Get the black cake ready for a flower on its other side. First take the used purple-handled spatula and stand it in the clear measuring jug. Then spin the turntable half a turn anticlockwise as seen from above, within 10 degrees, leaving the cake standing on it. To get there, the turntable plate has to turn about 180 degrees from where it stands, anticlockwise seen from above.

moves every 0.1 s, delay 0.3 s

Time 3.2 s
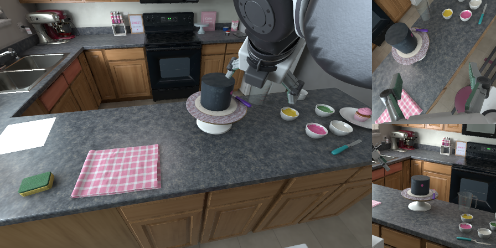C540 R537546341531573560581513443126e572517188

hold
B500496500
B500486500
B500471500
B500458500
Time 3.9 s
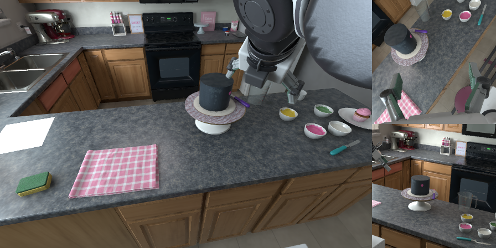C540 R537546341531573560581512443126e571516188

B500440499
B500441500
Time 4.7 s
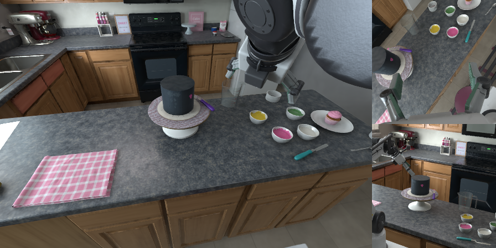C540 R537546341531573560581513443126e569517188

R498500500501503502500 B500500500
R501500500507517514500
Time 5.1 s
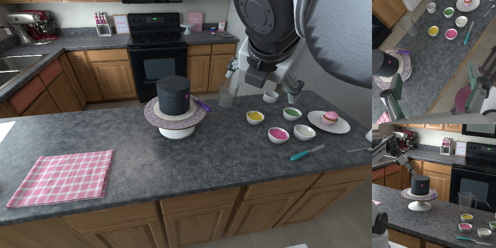C540 R537546341531573560581513443126e572517188

R499501501520548540500
R497503509513538533500
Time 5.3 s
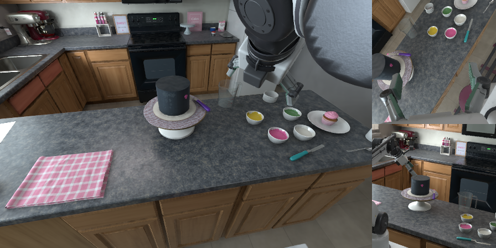C540 R537546341531574560574521436126e571517188

R491507517506526524500
R486511528499517519500
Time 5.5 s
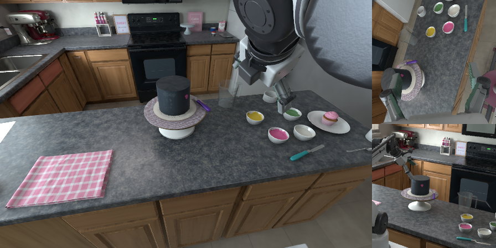C540 R537546341531573560549542424126e572517188

R482515536496514518500
R481517541495514518500
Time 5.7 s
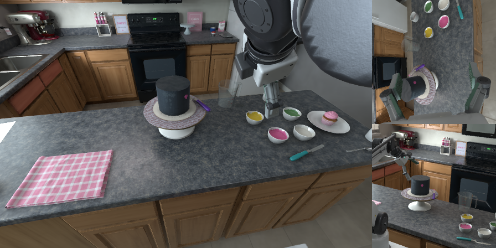C540 R537547343530575560522555420126e571516189

R481519544495514518500
R483521546495514519500
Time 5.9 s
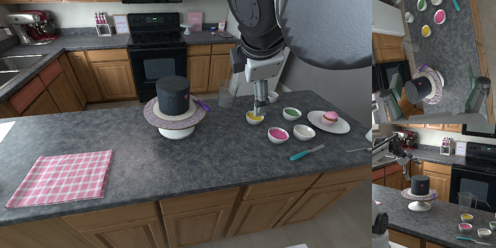C540 R534549347527578556508557418126e567512193

R484523547495514519500
R485525549496514519500
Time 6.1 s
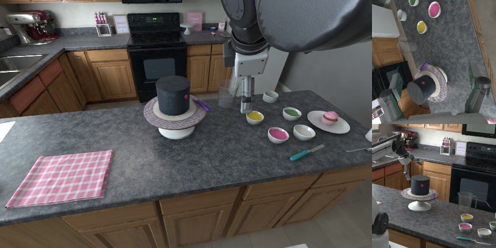C540 R531552354524582552496554416126e562507199

R486526550496514519460
R488528550496514519460
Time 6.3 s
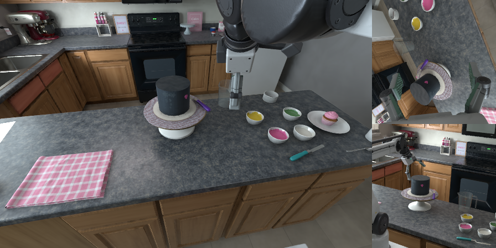C540 R528555362519586548484551416126e557502207

R490529551496515519460
R492531552496515519460
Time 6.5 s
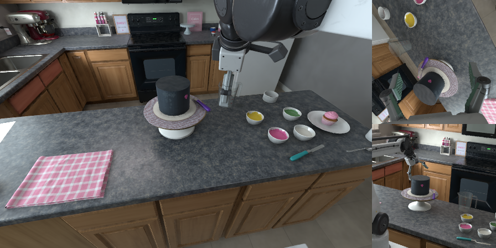C540 R526559370513589544471546416126e552498216

R494533552497515519460
R495536552497515518469
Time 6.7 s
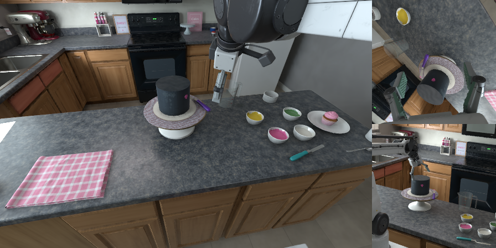C540 R524564378507591541460541418107e548495225

R497539551497515518500
R499542551496515518500
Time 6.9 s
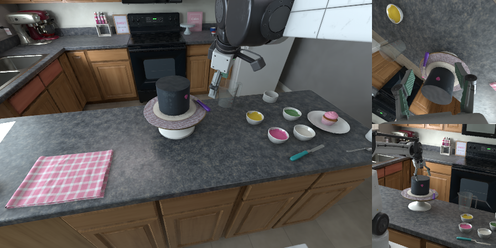C540 R523569386501592539449534421079e545493235

R501544550496515518500
R503546546497514517500
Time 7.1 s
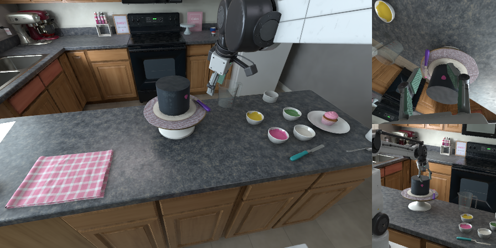C540 R522575395495593538439527425055e543492245

R503547541498512515500
R503544533498509512500
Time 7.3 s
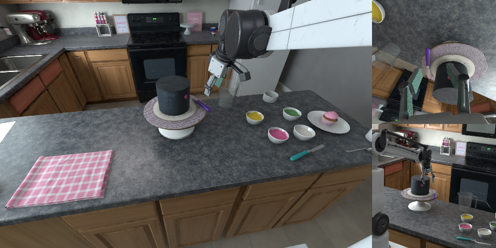C540 R522582403488592536430518431055e541491256

R502540526498507509500
R501534517499504506500
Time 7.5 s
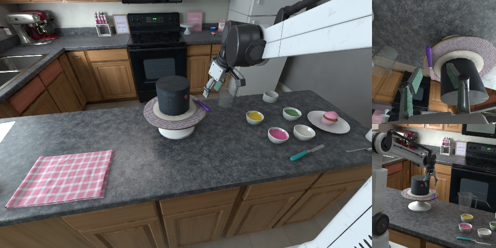C540 R522590411482592536424510436055e541492267

R500527510
R500518505500501502500
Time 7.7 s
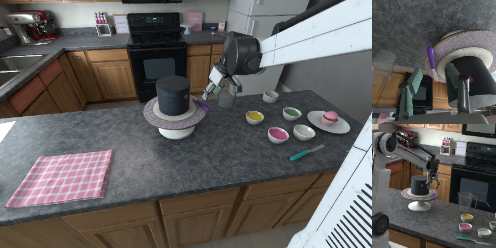C540 R523597417478591536420504440055e541494275

hold
hold
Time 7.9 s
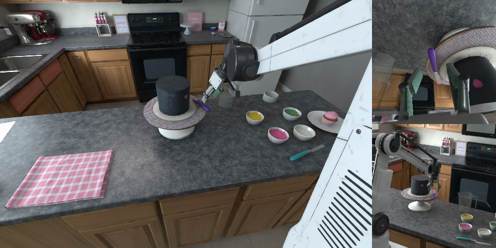C540 R523603419476590536419501442055e541495282

hold
hold
